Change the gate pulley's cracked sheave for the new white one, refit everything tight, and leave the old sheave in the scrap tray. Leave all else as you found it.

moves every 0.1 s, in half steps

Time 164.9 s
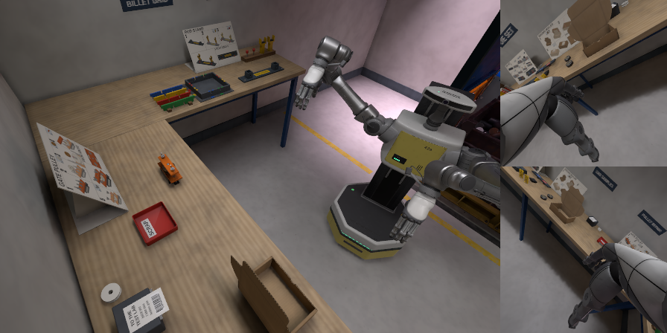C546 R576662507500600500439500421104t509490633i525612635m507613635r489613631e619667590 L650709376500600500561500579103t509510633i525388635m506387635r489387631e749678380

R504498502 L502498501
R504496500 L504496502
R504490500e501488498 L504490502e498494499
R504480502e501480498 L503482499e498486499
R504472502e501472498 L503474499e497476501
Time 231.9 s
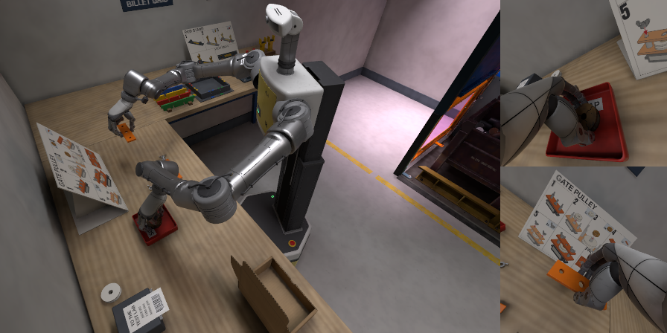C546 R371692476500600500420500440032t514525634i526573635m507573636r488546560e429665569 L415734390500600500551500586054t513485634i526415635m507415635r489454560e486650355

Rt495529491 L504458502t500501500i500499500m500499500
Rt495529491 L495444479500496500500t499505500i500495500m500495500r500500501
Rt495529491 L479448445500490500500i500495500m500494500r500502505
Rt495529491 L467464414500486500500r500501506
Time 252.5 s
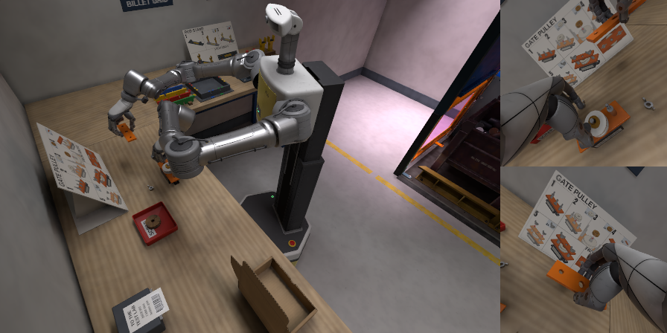C546 R370692477500600499420500440032t514524634i526572635m508572635r488546560e429665569 L417711455500600500584499555020t515475623i517424624m507453578r489456568e461640387

Rt493534489 L513420460i500498500
R514498494t493534489 L517420444500502500500r500500502
R535506484t493534489 L520422434e540458437
R557514475t493533489 L522422430498502499500
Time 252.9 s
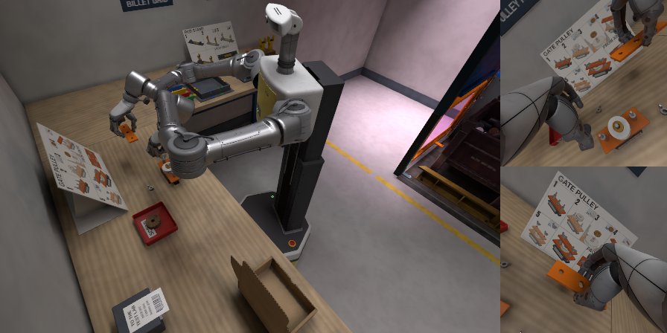C546 R373693475500600499420500440032t514524634i526572635m508573635r488546560e430666569 L420693444500600500584500554022t515476622i517422624m507453580r489456571e467629375

R578522465t493533489 L522424430
R589528462502498501500t493533489 L522424430500502500500
R591526461t494534489 L521422432
R594528460t494534489 L521422432
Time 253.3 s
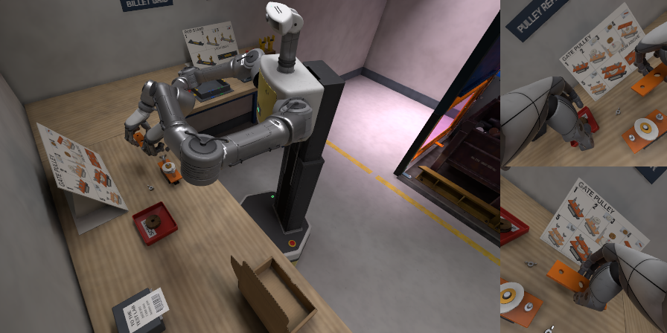C546 R391699467499600500420499440032t514524634i526572635m508572635r488546560e431673566 L424677429499600500585500552022t515476622i517422624m507453580r489456571e480618362

R592528459t494534489 L520424434498502499500
R591528461t494534489 L517432439
R590528462501498498500t494534489e504534462 L514448453
R574528468t494533489e503530468 L510464471500500500500
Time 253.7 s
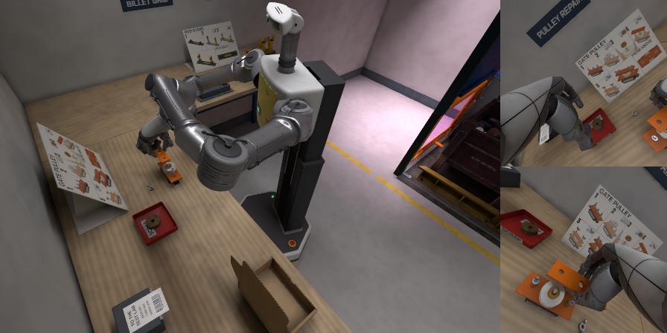C546 R411706458499600500420499439032t514524634i526572635m508572635r488546560e433681559 L427662415499600500586500552022t515476622i517422624m507453580r489456571e492611353

R543530481t494533489e507526481
R519524494t494533489e508518493
R508512502t494534489e504508500 L500500504
Rt494534489
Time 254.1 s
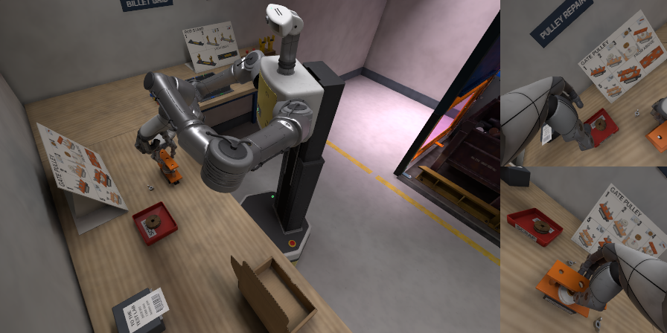C546 R417711455500600500421500439032t514524634i526572635m508572635r488546560e435686556 L427661414500600500586500552022t515476622i517422624m507453580r489456571e494611352

Rt494534489
R502496501t494534489
Rt494533489
Rt494533489
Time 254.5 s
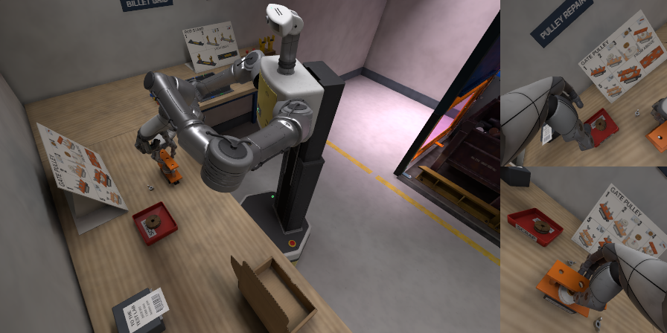C546 R417711455500600500421500439032t514524634i526572635m508572635r488546560e435685556 L427661414500600500586500552022t515476622i517422624m507453580r489456571e494611352

R498498504t494533489
Rt494534489
Rt494534489
Rt494534489
Rt494534489
Rt494533489
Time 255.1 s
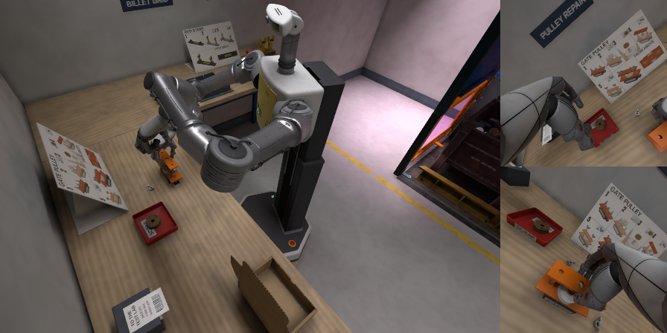C546 R417712455500600500421500439032t514524634i526572635m508572635r488546560e435685557 L427661414500600500586500552022t515476622i517422624m507453580r489456571e494611352

R502506501499502502500t494533489
R501516498500506504500t495534489
R503520499t495534489
R502518501t495534489
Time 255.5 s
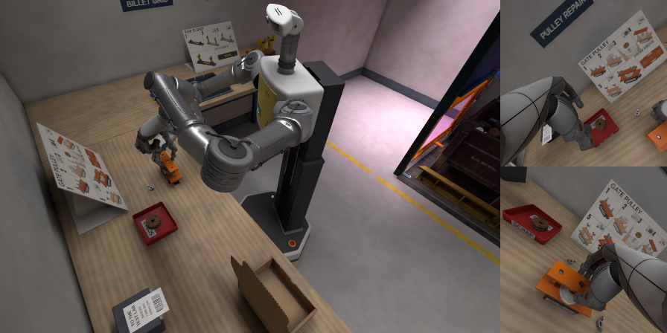C546 R417716455498600500419499441032t514524634i526572635m508572635r488546560e436688556 L427661414500600500586500552022t515476622i517422624m507453580r489456571e494611352

R501520503t495534489
R502520501t495534489
R504512502t495533489
Rt495533489
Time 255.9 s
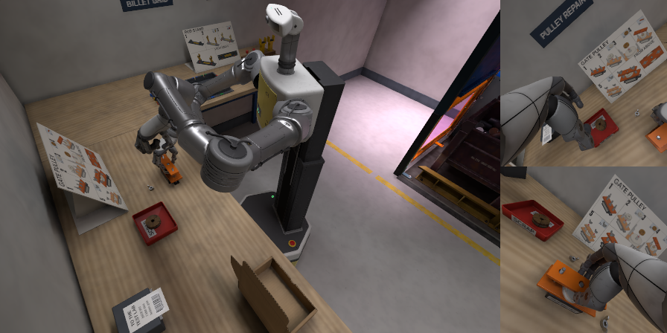C546 R417720455498600500419499441032t514524634i526572635m508572635r488546560e438690557 L427661414500600500586500552022t515476622i517422624m507453580r489456571e494611352

Rt495533489
Rt495534489 L504498502
Rt495534489
Rt495534489
Rt495534489
Rt495533489
Rt495533489
Rt495533489
Rt495534489
Rt495534489
R502498501t497519496i499492498m499491497
Rt500502500i500499500m500499500
R504494502t500499500i500501500m500501500
hold
R502486501i500501500m500500499
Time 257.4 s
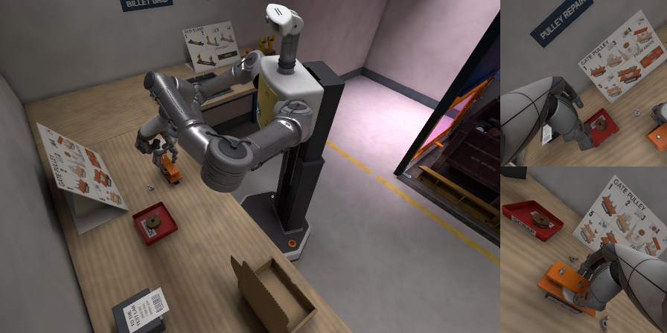C546 R417719455498600500419499441036t514522634i527574635m508575636r488546560e438690557 L427661414500600500586500552022t515476622i517422624m507453580r489456571e494611352

R501468503t500499500m500500499
R503454504t499496500i500504500m500504500
R502452501i500507500m500508500r500498505
R502462501t500498500i499506500m499506500e484474492
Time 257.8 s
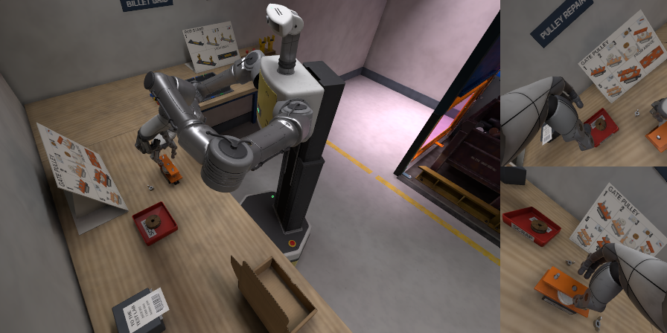C546 R417711455498600500419499441043t513519634i527578635m508579635r488545561e435686556 L427660414500600500586500552022t515476622i517422624m507453580r489456571e494611352

R502480501t500501500m499503500r500500507
Rr501499506
Rr501499505
hold
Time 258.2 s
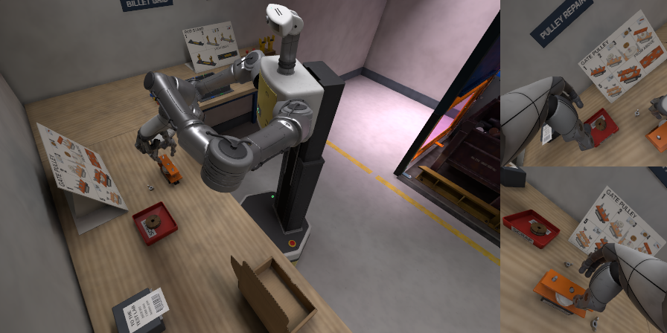C546 R417709455498600500419499441046t513520634i526581635m507581635r489544570e434684555 L427661414500600500586500552022t515476622i517422624m507453580r489456571e494611352

R496496494500496500500t501504500i500497500m500497500r500500502
R486492479500488500500t501505500i500495500m500495500r500500501
R469492460501478498500t501505500
R449494436499466497500t500504500i500499500
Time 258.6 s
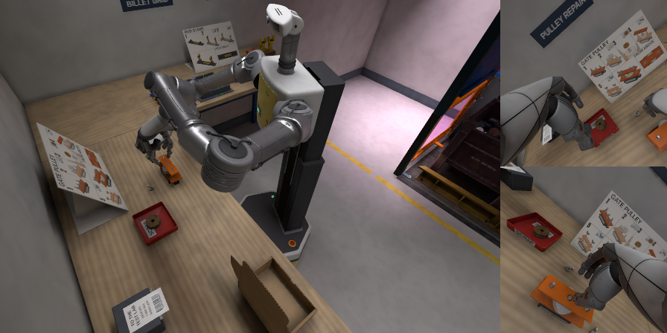C546 R413708450499600501425500434037t514524634i526577635m507577635r489544571e432681552 L427660414499600500586501552022t515476622i517422624m507453580r489456571e494611352

R442502424498460499500t501514497i499494499m499494498r500500498
R445512428498460499500t500501500i500499500m500499500r499500500
R458534445498468499500r500500501
R477564470496484500500r500500501
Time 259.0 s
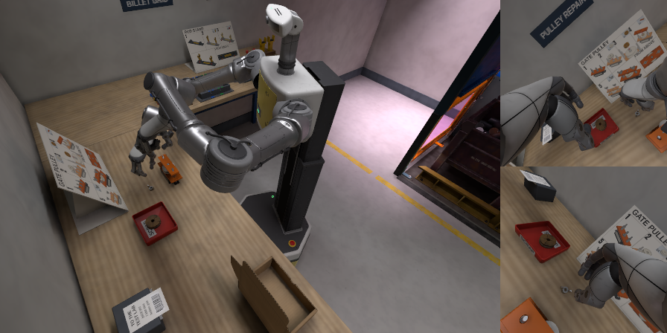C546 R401712435501600502446502416030t515528634i525575635m507575635r489543571e429676542 L427661413500600500586500552022t515476622i517422624m507453580r489456571e494611352

R493576492
R502566501t500499500
R502542501
R502520501
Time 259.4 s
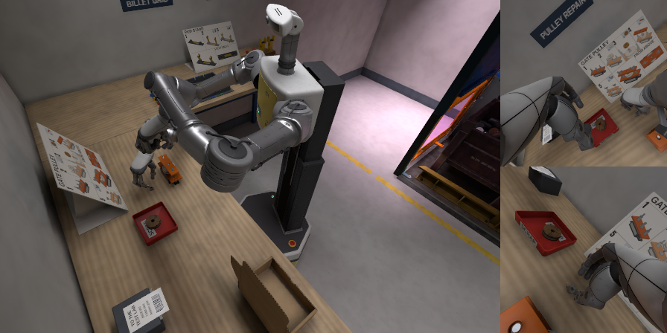C546 R400725434501600500448500415033t515526634i526575635m507575635r489544571e432683541 L427660414499600500586500552022t515476622i517422624m507453580r489456571e494611352

hold
hold
R503498504
hold
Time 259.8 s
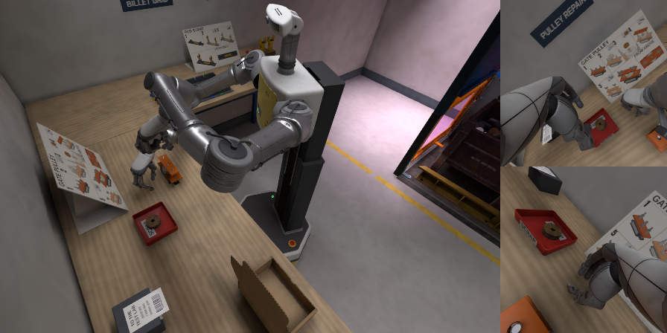C546 R400726434500600500448500415033t515526634i526575635m507575635r489544571e432684542 L427661414500600500586500552022t515476622i517422624m507453580r489456571e494611352

hold
hold
R501498503
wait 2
R503518504500498500500
R502538501502496501500
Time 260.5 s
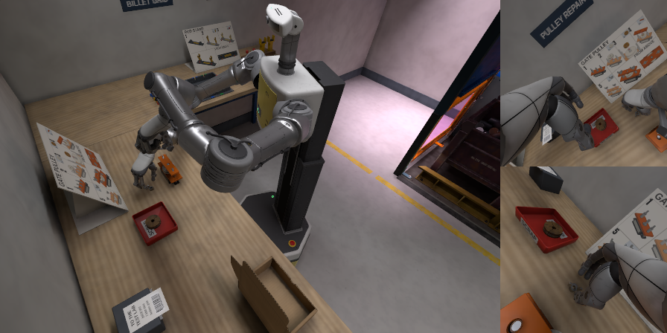C546 R400729434500600500449501414033t515526634i526575635m507575635r489544571e433685542 L427661414499600500586500552022t515476622i517422624m507453580r489456571e494611352

R502544501
R501538503
R502522501
hold
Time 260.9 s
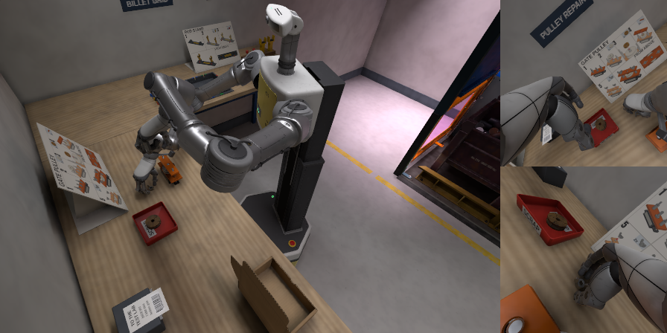C546 R399736434500600501449501414033t515526634i526575635m507575635r489544571e435688541 L427660414500600500586500552022t515476622i517422624m507453580r489456571e494611352

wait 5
R502500501i500501500
Ri500501501
Ri500502501
hold
hold
Rt500503500i500497500m500497500
Rt501506500i500493500m500494500
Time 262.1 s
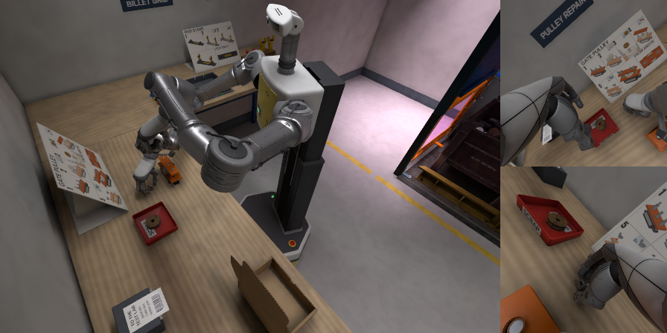C546 R399736434500600500449500414032t515527634i525574636m507575635r489544571e435688541 L427661414500600500586500552022t515476622i517422624m507453580r489456571e494611352

Rt501509500i500490500m500491500
Rt501509500i500494499m500495500
Rt500503500i500494499m500495500
Rt500503500i500496500m500496500
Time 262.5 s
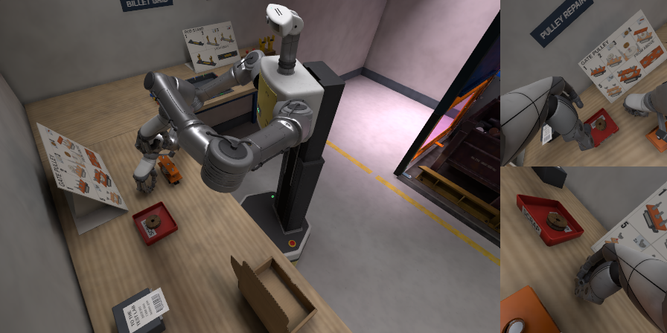C546 R400736433500600501449500414014t516536634i526566635m507567635r489544571e435688541 L427661414500600500586500552022t515476622i517422624m507453580r489456571e494611352

Ri500499500m500499500
Rt500506498i499498499m499499499r500500498
Rt501510496i499496498m499497498r500500497
Rt501509497r500500497
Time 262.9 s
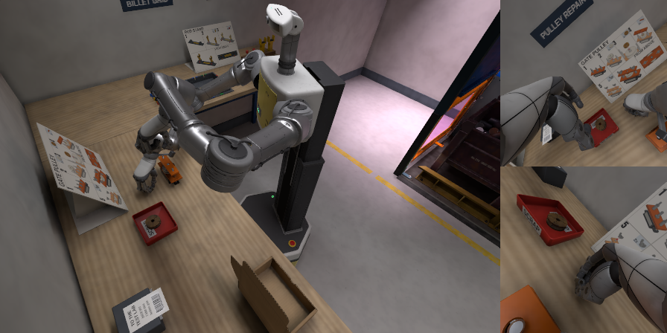C546 R400736433500600501449501414011t517538633i525566635m506564634r489544570e435688541 L427661414499600500586500552022t515476622i517422624m507453580r489456571e494611352

R501486503t500508498i499493499m500496499r500500497e493488501
R501464503t500508498i499493498r500500497e487478503
R502434501t500504499i499495499m500498500r500500497e482466500
R502406501t500505498m500499499r500501497e476454499
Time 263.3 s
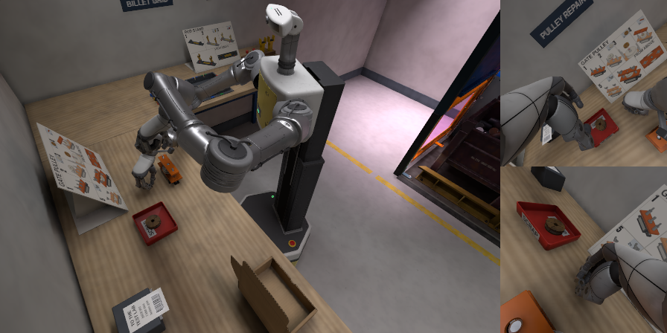C546 R399729433500600501449500414011t516537634i525564635m506564635r489544566e433684542 L427661414500600500586500552022t515476622i517422624m507453580r489456571e494611352

R507398504t500506498r500501497e475450501
R518404509500500500500t500508498m500498499r500501497e478452504
R537426521500502500500t500509498i499495498m500497499r500501497
R567460536500504500500t500509498i499494498
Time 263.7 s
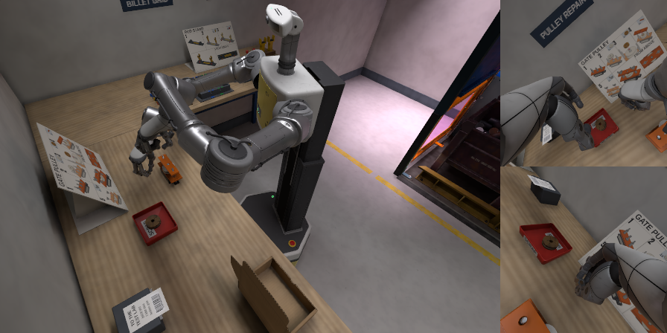C546 R404709435499600500449500414011t516538634i525565636m506564634r489545562e428675544 L427661414500600500586500552022t515476622i517422624m507453580r489456571e494611352

R589484547501504498500t500509498i499493498m500496499r500501499
R596494550501504498500t500509497r500501499
R578504541501504498500t500509497
R546520523t500510497
